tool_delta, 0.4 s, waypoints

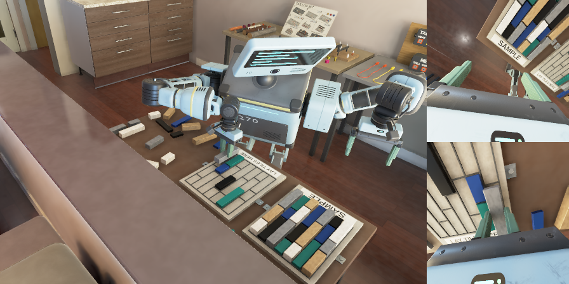R 97 783 1042, 1 100 0, -70 0 72, 28. L 517 582 787, 0 100 0, -93 0 36, 110. Base. Camera 842, 3 58 82, 100 -6 0

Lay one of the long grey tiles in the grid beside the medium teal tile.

R500500504500500500494 L500500500 B500500500
